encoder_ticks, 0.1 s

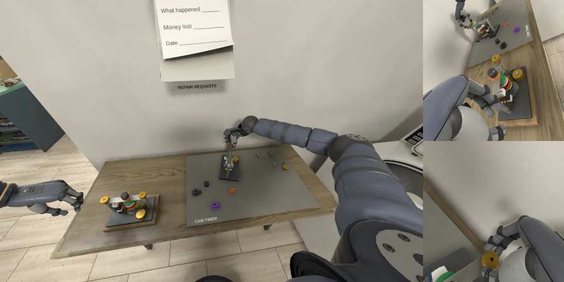R joints 73 57 -84 86 60 -49 36, 639 -334 987, 0 0 -100, 100 6 0, 20, tips 14 29 124, 24 64 126, 6 65 125, -10 41 57, -22 41 52. L joints 76 74 -83 94 123 -65 -68, 483 329 1044, 1 -7 -100, -20 98 -7, 18, tips 15 -30 124, 24 -63 126, 6 -63 125, -10 -40 66, -21 -39 60. Torso joints 789. Base. Camera 130 -29 1510, 71 -27 -65, -35 -94 0
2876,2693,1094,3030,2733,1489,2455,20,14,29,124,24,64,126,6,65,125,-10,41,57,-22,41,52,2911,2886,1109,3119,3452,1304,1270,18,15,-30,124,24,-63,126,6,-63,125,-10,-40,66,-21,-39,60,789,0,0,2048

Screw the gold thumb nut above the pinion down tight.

2866,2654,1108,3057,2581,1332,2772,6,16,41,121,23,55,123,6,58,123,-10,41,57,-21,41,51,2911,2886,1109,3119,3453,1304,1270,18,15,-30,125,24,-64,126,6,-64,125,-10,-40,66,-21,-39,60,789,0,0,2048
